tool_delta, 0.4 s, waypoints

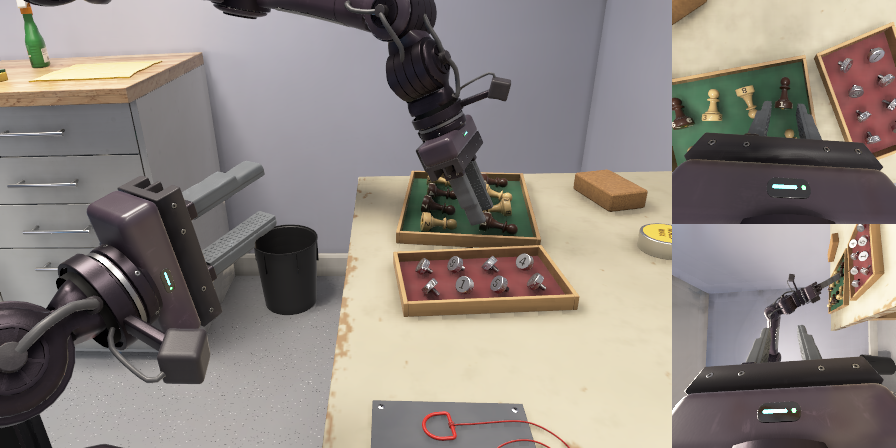R -78 169 412, 61 -15 78, 10 99 12, 38. L 185 312 689, 41 90 -16, -45 5 -89, 36. Camera 350, -2 43 90, 100 5 0

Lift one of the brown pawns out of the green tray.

R500500500 L499500515499500500464
